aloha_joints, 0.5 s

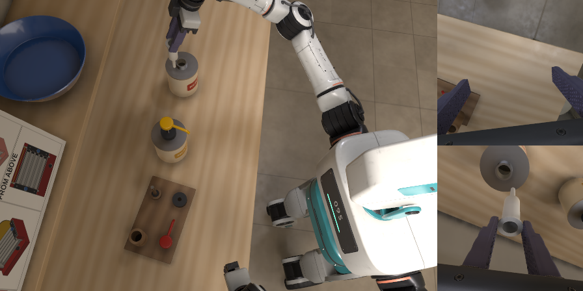R joints 137 74 -110 66 95 -98 -10, 474 -596 308, 34 1 -94, -2 100 0, 37. L joints 124 35 -97 95 119 -100 66, 431 152 288, 0 0 -100, -8 100 0, 128. Torso joints 376. Base. Camera 510 95 1217, -11 -34 -93, -98 20 5
[2.160, 0.606, -1.695, 1.658, 2.070, -1.738, 1.150, 1.00, 2.389, 1.289, -1.927, 1.158, 1.655, -1.707, -0.170, 0.29, 0.376, 0.000, 0.000, 0.000]

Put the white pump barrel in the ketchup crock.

[2.160, 0.606, -1.696, 1.658, 2.069, -1.738, 1.150, 1.00, 2.411, 1.358, -1.912, 1.160, 1.604, -1.743, -0.215, 0.00, 0.376, 0.000, 0.000, 0.000]
